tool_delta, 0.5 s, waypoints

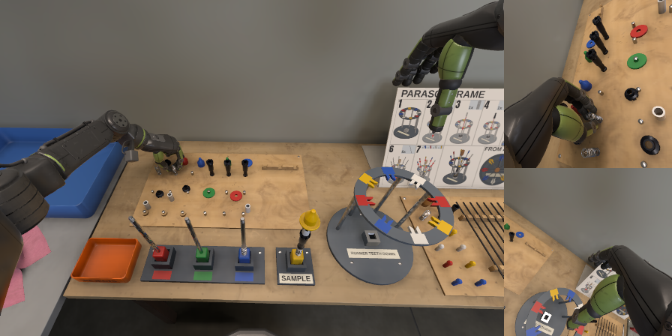R 252 208 322, 0 100 0, 0 0 100, 96, tips 15 -12 123, 21 106 124, 4 106 125, -13 107 122, -28 104 102. L -253 584 516, 0 100 0, -87 0 -49, 8, tips 15 -33 124, 24 -57 125, 7 -53 126, -10 -40 66, -21 -39 59. Base. Head 0 49. Camera 619, 0 75 66, 100 0 0

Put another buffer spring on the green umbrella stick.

R500500500 L511500466500500503492t501491498i499505498m500502498r500500494l501500496 B500500500
